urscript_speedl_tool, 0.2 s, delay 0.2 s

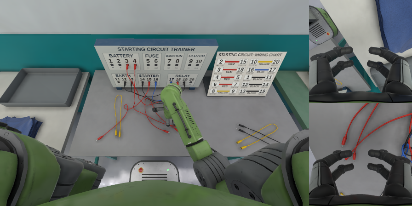R 89 689 295, 7 100 0, -10 0 100, 33, tips 19 -25 131, 18 24 131, -18 24 131, -18 -24 130. L -641 614 154, 4 100 6, -89 1 45, 33, tips 19 25 131, 18 -24 131, -18 -24 131, -18 24 131. Base. Head 0 60. Camera 1590, 0 87 50, 100 0 0

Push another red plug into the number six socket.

speedl(in_tool([-0.020, -0.024, 0.045, 0.00, 0.00, 0.02]), a=5) # right
rq_move(189) # right
set_thumb([0.000, 0.000, 0.000]) # right
set_index([0.000, 0.000, 0.000]) # right
set_middle([0.000, 0.000, 0.000]) # right
set_ring([0.000, 0.000, 0.000]) # right
speedl(in_tool([0.000, 0.000, 0.000, 0.00, 0.00, 0.00]), a=5) # left
rq_move(189) # left
set_thumb([0.000, 0.000, 0.000]) # left
set_index([0.000, 0.000, 0.000]) # left
set_middle([0.000, 0.000, 0.000]) # left
set_ring([0.000, 0.000, 0.000]) # left
set_base([0.000, 0.000, 0.00])
set_head([0.00, 0.00])
